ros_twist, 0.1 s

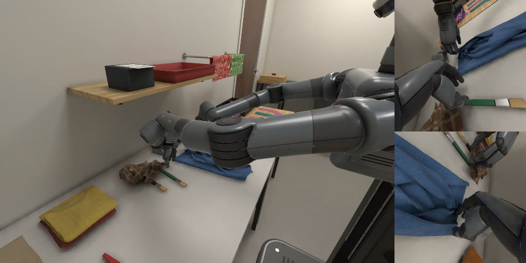R 697 -54 825, 22 -38 -90, 42 87 -27, 32, tips 17 22 124, 26 71 124, 6 71 125, -15 71 121. L 682 170 842, -1 0 -100, -32 95 0, 36, tips 17 -21 124, 26 -73 125, 6 -73 125, -15 -73 121. Base. Camera 232 672 1317, 47 -77 -43, -85 -53 2

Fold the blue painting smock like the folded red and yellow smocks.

right_twist: {linear: {x: -0.032, y: 0.002, z: 0.118}, angular: {x: 0.25, y: 0.07, z: -0.17}}
right_gripper: {position: 0.039}
right_thumb: {thumb_x: 0.000, thumb_y: 0.000, thumb_z: 0.000}
right_index: {index_x: 0.000, index_y: 0.000, index_z: 0.000}
right_middle: {middle_x: 0.000, middle_y: 0.000, middle_z: 0.000}
right_ring: {ring_x: 0.000, ring_y: 0.000, ring_z: 0.000}
left_twist: {linear: {x: -0.086, y: -0.013, z: 0.070}, angular: {x: 0.01, y: 0.01, z: 0.43}}
left_gripper: {position: 0.040}
left_thumb: {thumb_x: 0.000, thumb_y: 0.000, thumb_z: 0.000}
left_index: {index_x: 0.000, index_y: 0.000, index_z: 0.000}
left_middle: {middle_x: 0.000, middle_y: 0.000, middle_z: 0.000}
left_ring: {ring_x: 0.000, ring_y: 0.000, ring_z: 0.000}
cmd_vel: {linear: {x: 0.000, y: 0.000}, angular: {z: 0.00}}
